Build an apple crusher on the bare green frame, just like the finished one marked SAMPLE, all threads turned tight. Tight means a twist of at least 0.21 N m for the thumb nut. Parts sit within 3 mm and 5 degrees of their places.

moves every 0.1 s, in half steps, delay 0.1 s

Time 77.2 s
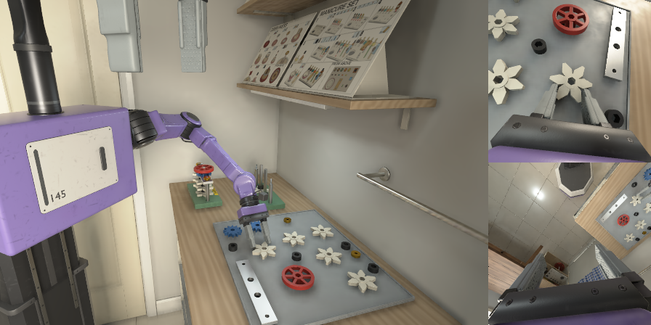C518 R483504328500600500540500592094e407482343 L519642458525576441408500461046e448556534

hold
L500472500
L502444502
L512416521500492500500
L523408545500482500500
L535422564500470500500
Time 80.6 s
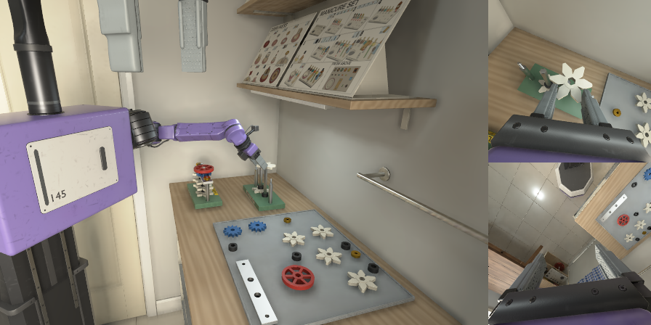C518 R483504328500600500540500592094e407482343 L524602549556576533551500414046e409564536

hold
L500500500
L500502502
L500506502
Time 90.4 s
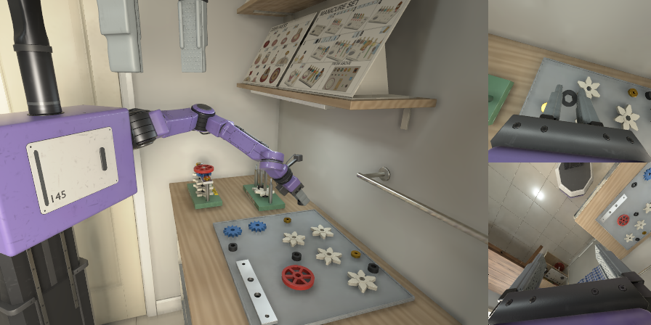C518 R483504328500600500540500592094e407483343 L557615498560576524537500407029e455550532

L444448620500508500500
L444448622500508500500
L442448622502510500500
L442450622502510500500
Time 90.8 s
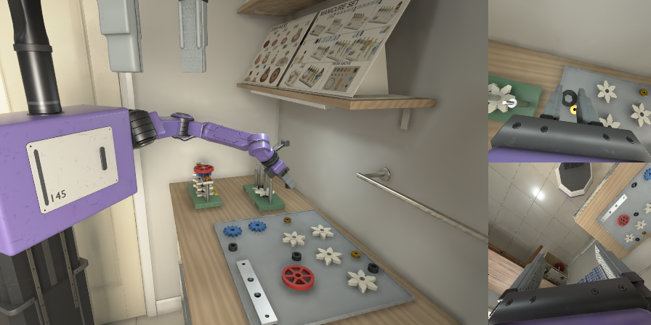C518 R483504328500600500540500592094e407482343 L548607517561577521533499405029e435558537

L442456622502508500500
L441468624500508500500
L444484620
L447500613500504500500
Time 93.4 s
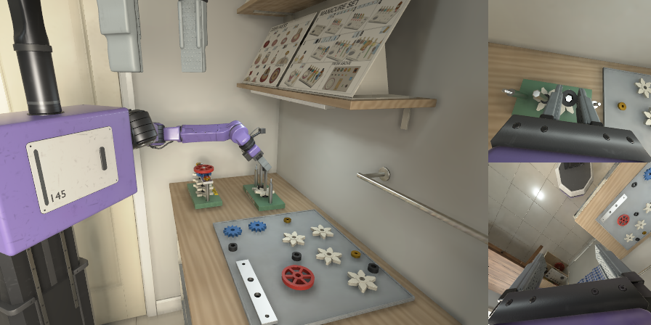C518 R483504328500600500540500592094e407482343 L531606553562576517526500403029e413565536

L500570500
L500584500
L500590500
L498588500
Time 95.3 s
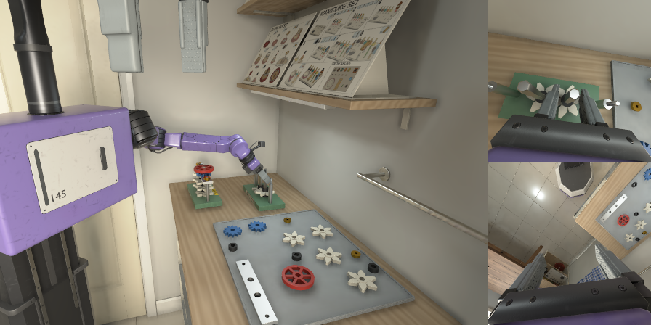C518 R483504328500600500540500592094e407482343 L531615553562576517526500403039e413567535

L507416459500494502500
L512458427500488500500
L518502397500484500500
L520528380500478500505
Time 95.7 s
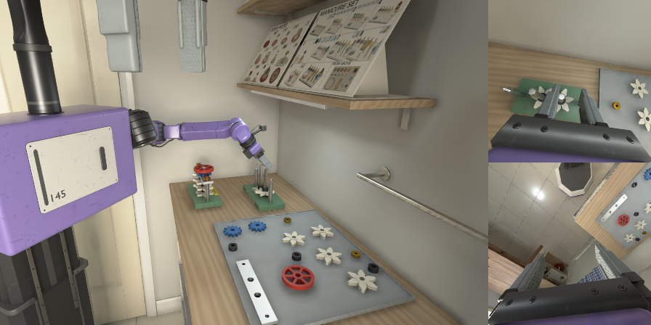C518 R483504328500600500540500592094e407482343 L532602546561577519529500404039e415563537

L519540369500476500500
L520544365500474500505
L520544365500474500500
L520544365500474500506
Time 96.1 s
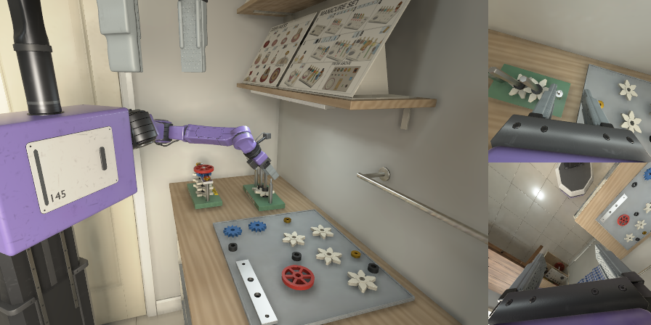C518 R483504328500600500540500592094e407482343 L535608525558577527542500409049e426561537

L517544367500474500500
L517546367500474500503
L517546367500474500500
L519546367500474500500
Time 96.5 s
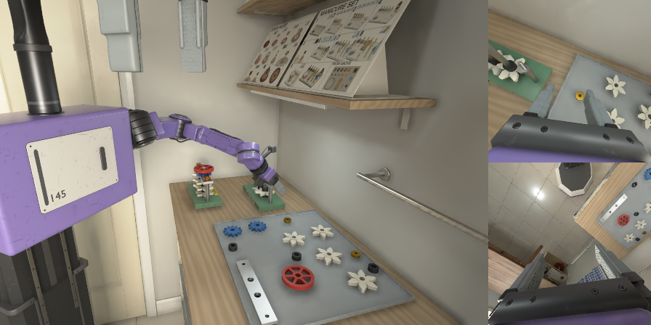C518 R483504328500600500540500592094e407482343 L539615504553577536555500417058e449553534

L517548367500476500500
L517552369498476500500
L515556375498480500500e633470380
L514558383498484500500
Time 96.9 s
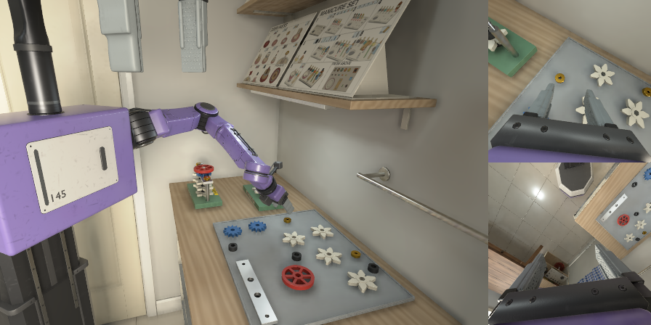C518 R483504328500600500540500592094e407482343 L542624482548576543566500425058e475543517

L511550403
L509540426
L505524458
hold
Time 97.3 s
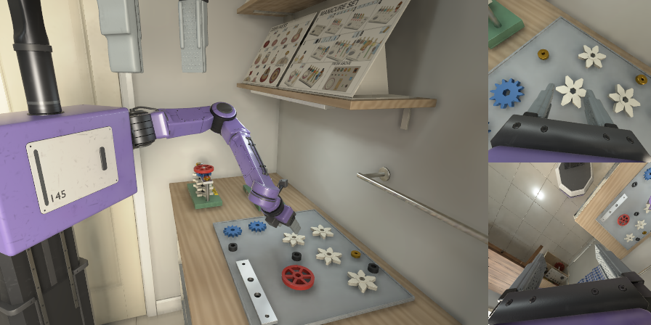C518 R483504328500600500540500592094e407482343 L544632467546576546571500429058e486544503

hold
L500500498
hold
hold
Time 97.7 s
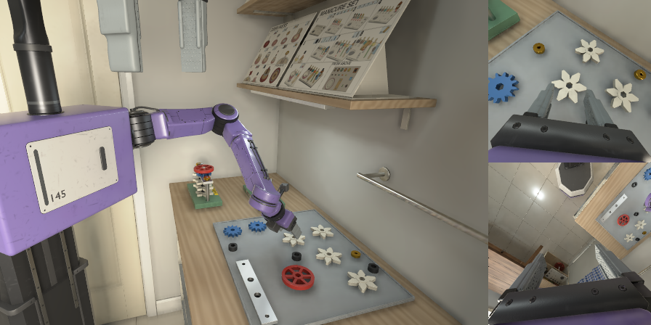C518 R483504328500600500540500592094e407482343 L544633466546577545570500429058e486544503

L500518500
L500538500500498500500
L500548500
L500546500
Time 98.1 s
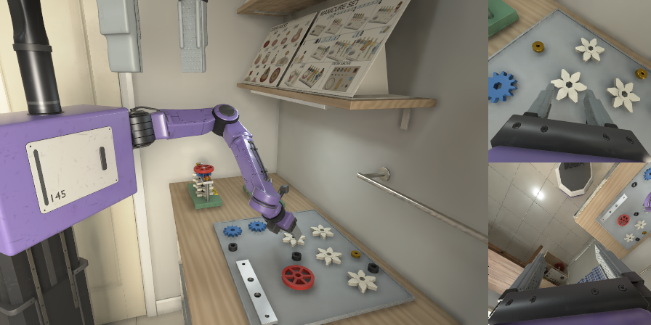C518 R483504328500600500540500592094e407482343 L544636466546577545571500429058e487546501

L500532500
L500518500
hold
L500502500
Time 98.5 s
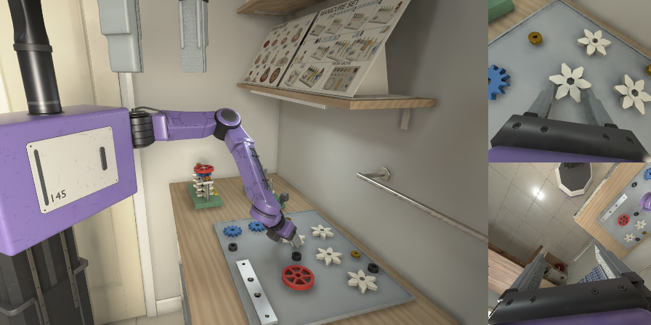C518 R483504328500600500540500592094e407482343 L544641466545577546571500430058e488548499

hold
L500500500500500500460
L500500500500500500460
L500500500500500500460
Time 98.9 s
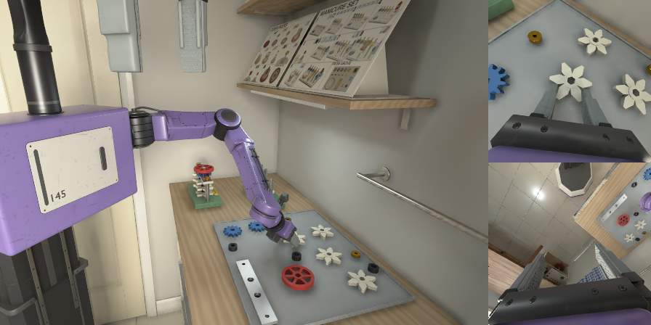C518 R483504328500600500540500592094e407482343 L544641466545577546571500430046e488548499

L500500500500500500490
L500500500500500500490
L498500500500500500490
hold
hold
L500500500
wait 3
L500470500
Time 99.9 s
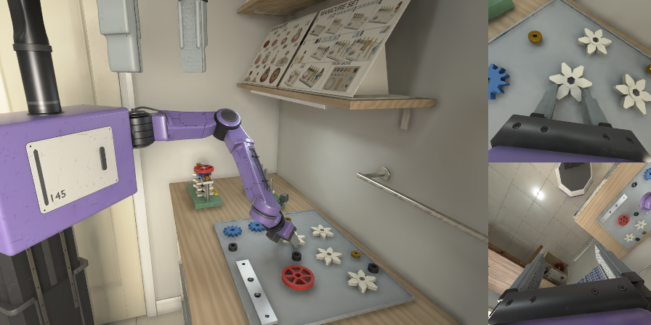C518 R483504328500600500540500592094e407482343 L544641466545577546571500430046e488548499

L500440500500502500500
L502402502500504500500
L501386510500506500500
L505390543500510500500
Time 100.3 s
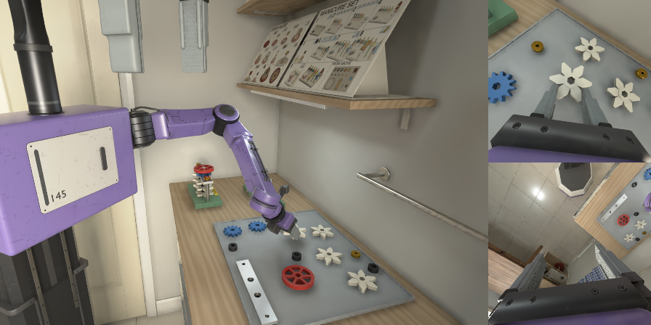C518 R483504328500600500540500592094e407482343 L544629466546577544569500428046e485543504

L509410578500514500500
L515436612502518500500
L517454633502520500500
L516462643502520500500
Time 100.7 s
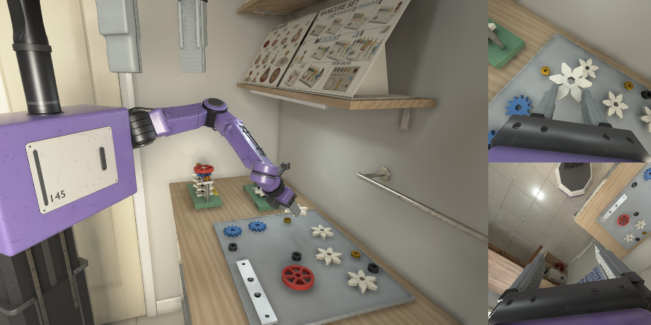C518 R483504328500600500540500592094e407482343 L546616481550577540563500422046e472542520

L512464642500522498500
L502464641500522498500
L492462640502522498500
L478462640502520498500
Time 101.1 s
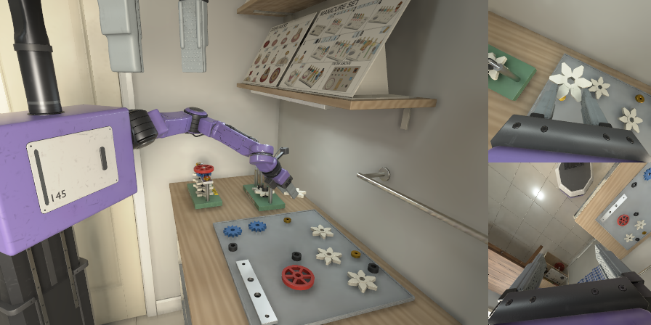C518 R483504328500600500540500592094e407482343 L547610504555577533552500415046e450554534

L464462637502520498500e368562525
L450464633502520498500
L439464628502522498500
L429462623502522500500
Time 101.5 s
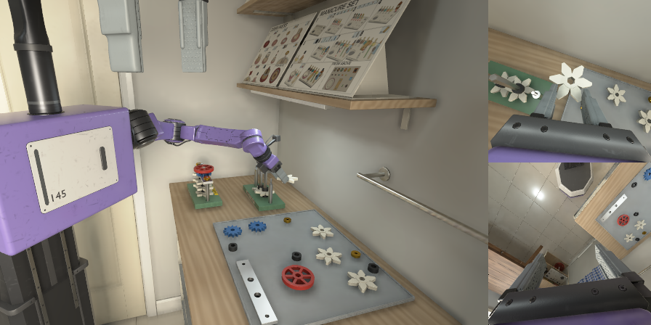C518 R483504328500600500540500592094e407482343 L540605526559576527542500409046e428563537

L424464620502522500500
L422470620500522500500
L423480622500520500500
L431492623500516500500
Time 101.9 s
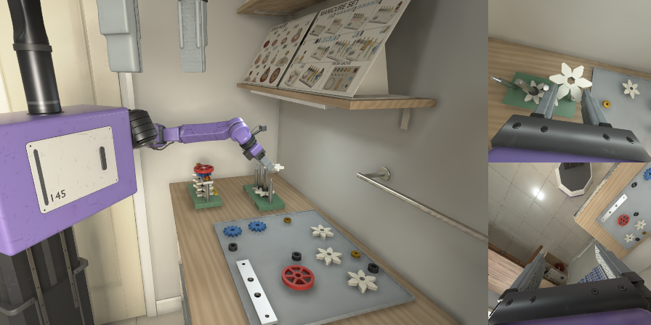C518 R483504328500600500540500592094e407482343 L528599545562576519530500405046e411567535

L442506618500512500500
L458516602
L473520577
L487512545
